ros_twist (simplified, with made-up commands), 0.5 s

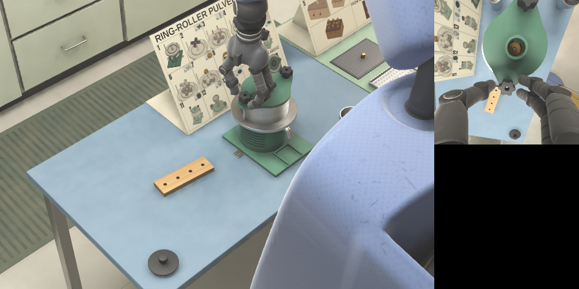R 708 -246 212, 0 0 -100, -96 -29 0, 43, tips 0 -34 176, 15 32 178, -15 31 178. Base. Camera -312 582 1360, 57 -41 -71, -58 -82 1

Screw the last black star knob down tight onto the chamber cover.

twist: {linear: {x: 0.002, y: 0.004, z: 0.001}, angular: {x: 0.01, y: -0.01, z: 1.82}}
gripper: {position: 0.043}
thumb: {thumb_x: 0.000, thumb_y: 0.000, thumb_z: 0.000}
index: {index_x: 0.000, index_y: 0.000, index_z: 0.000}
middle: {middle_x: 0.000, middle_y: 0.000, middle_z: 0.000}
cmd_vel: {linear: {x: 0.000, y: 0.000}, angular: {z: 0.000}}
